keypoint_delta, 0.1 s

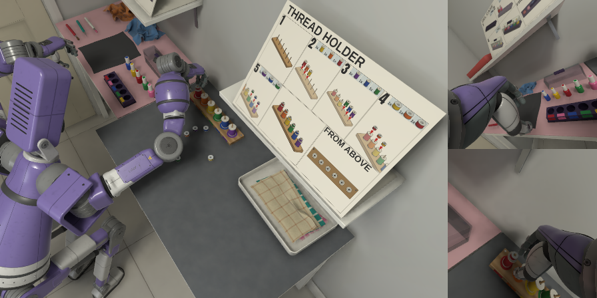R -119 977 980, 3 100 3, 69 -4 72, 27, tips 15 25 125, 21 68 125, 4 68 125, -13 68 121. L -597 879 1022, 16 94 30, -44 34 -83, 40, tips 15 -19 124, 21 -74 126, 4 -74 125, -13 -74 122. Base. Camera 1081, 0 83 56, 100 0 0

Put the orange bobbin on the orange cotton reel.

R493499470502500503497500495t500500500i500500500m500500500r500500500 L500500500502498504498501496t500500500i500501500m500501500r500500500 B500500500
